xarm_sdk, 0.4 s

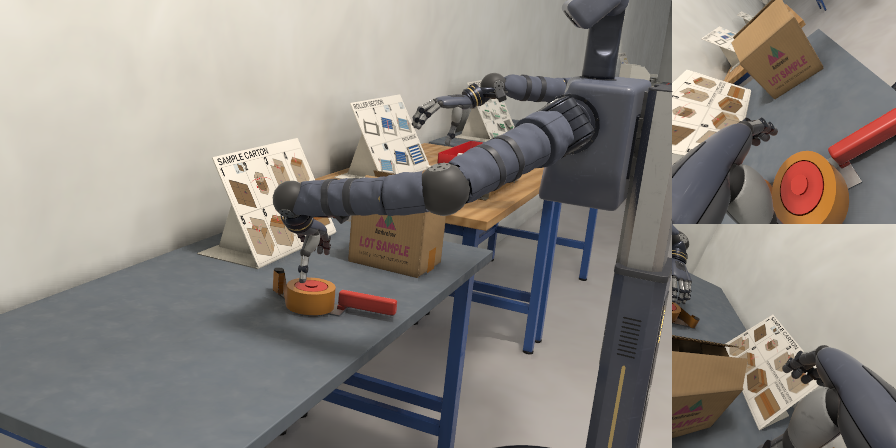R 505 -221 1109, 29 30 -91, 64 64 42, 89, tips 15 -5 124, 21 99 125, 4 99 125, -13 99 121, -28 99 105. L 515 410 883, 3 -14 -99, -19 97 -14, 96, tips 15 27 114, 21 -120 115, 4 -121 116, -12 -121 112, -28 -115 94. Base. Camera -273 1869 1446, 44 -86 -27, -88 -47 7
right.set_servo_cartesian([505.1, -220.9, 1109.0, 155.1, -0.3, 135.1])
right.set_gripper_position(787)
right.move_thumb(14.7, -5.1, 124.1)
right.move_index(21.0, 98.6, 125.5)
right.move_middle(3.8, 99.0, 124.8)
right.move_ring(-12.7, 99.1, 121.4)
right.move_little(-28.3, 99.3, 105.1)
left.set_servo_cartesian([515.1, 409.8, 883.2, -172.0, -0.1, -169.0])
left.set_gripper_position(850)
left.move_thumb(15.1, 26.7, 114.5)
left.move_index(20.9, -120.0, 115.4)
left.move_middle(4.0, -121.0, 116.3)
left.move_ring(-12.3, -121.2, 112.2)
left.move_little(-27.6, -114.8, 94.3)
base.move(0.0, 0.0, 0.0)

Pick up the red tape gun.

right.set_servo_cartesian([505.0, -220.7, 1109.5, 155.1, -0.3, 135.1])
right.set_gripper_position(783)
right.move_index(21.0, 98.0, 125.1)
right.move_middle(3.8, 99.3, 124.8)
right.move_ring(-12.7, 98.9, 121.4)
right.move_little(-28.3, 99.4, 105.4)
left.set_servo_cartesian([516.8, 410.4, 869.0, -172.0, -0.1, -169.0])
left.move_thumb(15.6, 27.3, 114.0)
left.move_index(20.8, -120.2, 115.3)
left.move_middle(4.0, -121.4, 116.2)
left.move_ring(-12.2, -121.4, 112.1)
left.move_little(-28.5, -117.6, 91.5)
